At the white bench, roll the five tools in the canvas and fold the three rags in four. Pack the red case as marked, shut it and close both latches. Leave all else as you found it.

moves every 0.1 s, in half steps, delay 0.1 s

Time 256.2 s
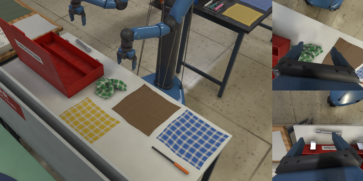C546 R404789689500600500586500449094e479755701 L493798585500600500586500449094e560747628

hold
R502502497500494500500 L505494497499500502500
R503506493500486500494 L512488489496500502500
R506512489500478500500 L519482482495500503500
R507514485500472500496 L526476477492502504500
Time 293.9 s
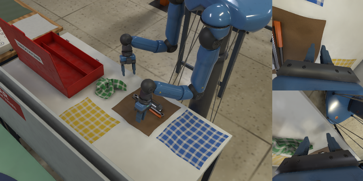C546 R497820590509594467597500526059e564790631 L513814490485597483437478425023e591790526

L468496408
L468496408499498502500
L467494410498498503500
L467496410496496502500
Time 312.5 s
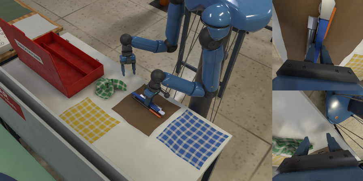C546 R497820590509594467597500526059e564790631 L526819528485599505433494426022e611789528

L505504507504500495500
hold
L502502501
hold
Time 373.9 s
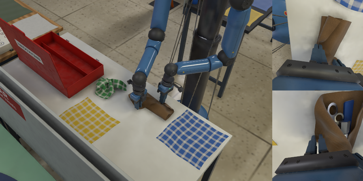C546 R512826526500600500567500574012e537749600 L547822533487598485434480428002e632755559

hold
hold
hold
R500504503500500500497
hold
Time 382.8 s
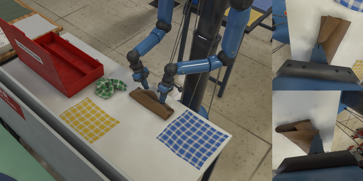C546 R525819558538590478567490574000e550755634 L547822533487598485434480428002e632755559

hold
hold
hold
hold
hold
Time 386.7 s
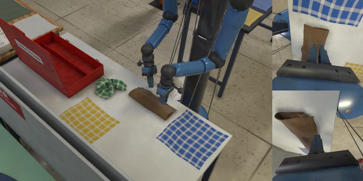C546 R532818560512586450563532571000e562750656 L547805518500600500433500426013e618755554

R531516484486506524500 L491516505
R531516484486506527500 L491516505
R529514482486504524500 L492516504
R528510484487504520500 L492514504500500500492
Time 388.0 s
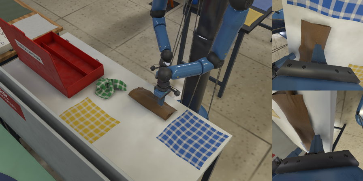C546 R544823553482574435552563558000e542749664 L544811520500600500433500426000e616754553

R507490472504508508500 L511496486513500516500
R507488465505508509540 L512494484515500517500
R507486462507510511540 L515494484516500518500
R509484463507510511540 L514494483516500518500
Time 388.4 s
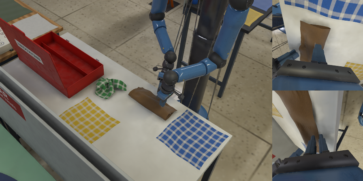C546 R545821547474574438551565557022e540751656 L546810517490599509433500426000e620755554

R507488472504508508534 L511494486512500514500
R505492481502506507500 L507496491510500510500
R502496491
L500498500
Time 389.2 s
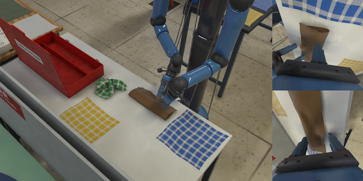C546 R547819541465574443550566556070e542754647 L548809514478596520433500426000e622755554

R494496485502502501500
R492496484502502501520
R492494484
R490496484500502500505
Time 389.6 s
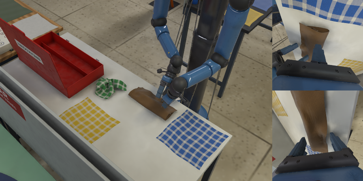C546 R545818538464575444550566556087e543754644 L548809514478596520433500426000e622755554

R488498483499502502500
R488498483498500503500
R486496486495500503500
R483494489492500507500
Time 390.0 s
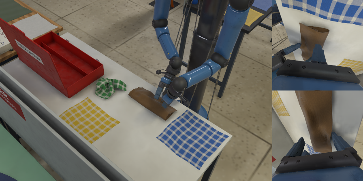C546 R543817534463574444550567556092e544754642 L548809514478596520433500426000e622755554

R483492492492500507500
R482494493493500505500
R481498492496500505500
R481498492498500503500
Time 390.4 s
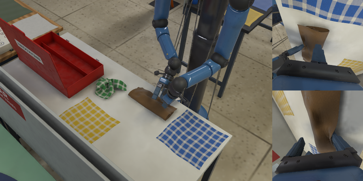C546 R539816532460570440547572552092e545754642 L548809514478596520433500426000e622755554

R483496492
R485496493
R488498493
R491498495
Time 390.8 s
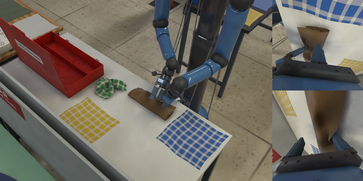C546 R535815530459568440546573551092e545754642 L548809514478596520433500426000e622755554

hold
R498500499
hold
hold
L498504506505500507500
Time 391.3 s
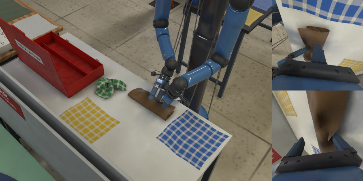C546 R534815529459568440546573551092e546754641 L549809514478596520433500426000e622755554

L493510512510498513500
L488514518513500516500
L485516519515500517500
L485520519513500513500
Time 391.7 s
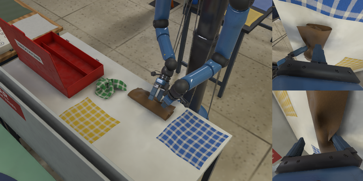C546 R534815529459568440546573551092e546754641 L547811517471592526433500425000e623755555

L486520517508500509500
L488516511503500505500
L494512508
L496506505
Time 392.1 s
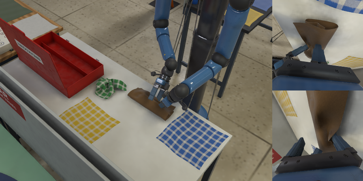C546 R534815529459568440546573551092e546754641 L544815520464588532433500425000e624755555

hold
hold
R507502511500498500500
R515504522501496496500
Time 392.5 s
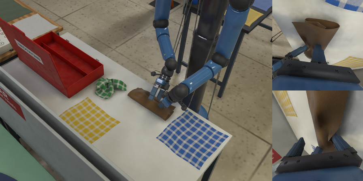C546 R534815529459568440546573551092e546754641 L544816521464588532433500425000e624755555

R519506533504494488500
R518504538508494483500
R508496537513496480500
R499486530519498479500
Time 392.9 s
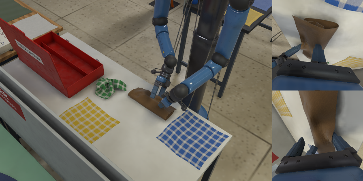C546 R538816536467573441549567555092e545754647 L544816521464588532433500425000e624755555

R493476522522498479500
R486472517523500480500
R483474512524502483500
R480478509525502484500
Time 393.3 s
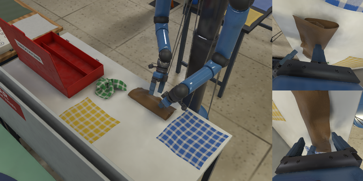C546 R536812542480586453558549565092e547753649 L544816521464588532433500425000e624755555

R476492504528502487500
R471504495529502490500
R468510492529502490500
R468510492529502490500
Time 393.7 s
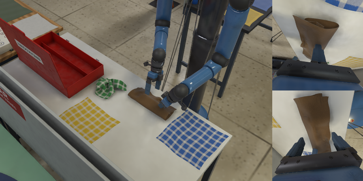C546 R531809543489596472563528572092e548755638 L544816521464588532434500425000e624755555

R472508493526502490500
R474506494523504490500
R477504497521502493500
R484502498517500495500
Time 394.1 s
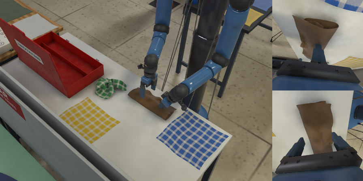C546 R525812541497600492566508575092e546755623 L544816520464588532434500425000e624755555

hold
R498500499
R500500500
hold
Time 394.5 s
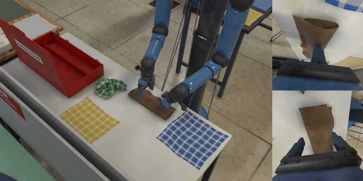C546 R522812541500600500566500575092e544754618 L544816520464588532433500425000e624755555

R500502500
R499510502
R498520503501502498500
R493530505
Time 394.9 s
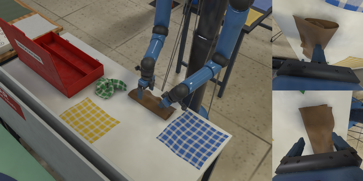C546 R522813541499600499566501575092e544754618 L544816521464588532433500425000e624755555

R492536504
R495538503
R496538502
R497530500
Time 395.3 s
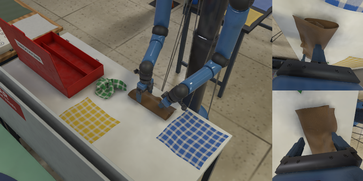C546 R521821542500600500567500574092e544754618 L544816520464588532433500425000e624755555

R499520502
R499510502
R500504500
hold
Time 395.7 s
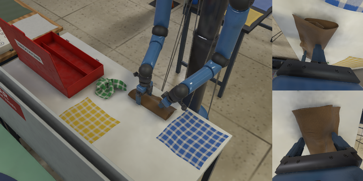C546 R520826542500600500567500574092e543754617 L544816520464588532433500425000e624755555

R500500500
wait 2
R498500499500500500496
hold
R498500499
hold
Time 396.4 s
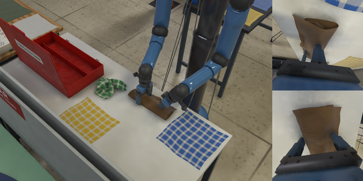C546 R520826542500600500567500574089e543754617 L544816521464588532433500425000e624755555

R500500500500500500497
R498500499
hold
hold
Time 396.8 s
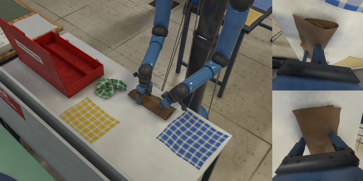C546 R520826541500600500567499574086e543754617 L544816521464588532433500425000e624755555

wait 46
R500500500499500502496
hold
R498500499500500500496
hold
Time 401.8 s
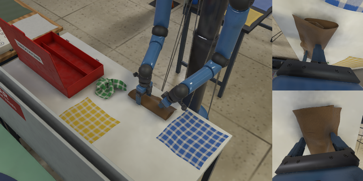C546 R520826541500600500567500574082e543754617 L544816521464588532433500425000e624755555

hold
R500500500500500500497
hold
R500500497
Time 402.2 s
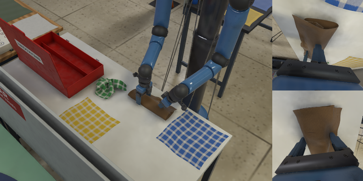C546 R520826541500600500567500574082e543754616 L544816520464588532433500425000e624755555

hold
R498500499
hold
R500500500500500500497
R498500499
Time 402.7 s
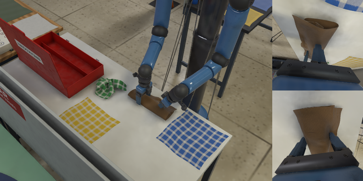C546 R520826541500600500567500574079e543754616 L544816521464588532433500425000e624755555

R498500499499500502497
R498500499
hold
R498500499500500500497
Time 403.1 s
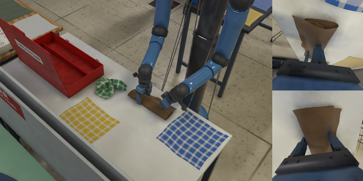C546 R520826541500600500567500574074e543754616 L544816521464588532433500425000e624755555

hold
R498500496
R498500496500500500497
hold
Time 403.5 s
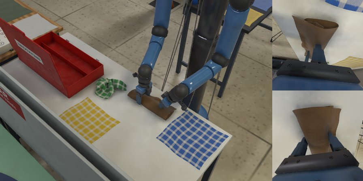C546 R519826541500600500567500574071e543754616 L544816521464588532433500425000e624755555

hold
R498500499499502502490
R498502499499502502490
R498502499500500500490
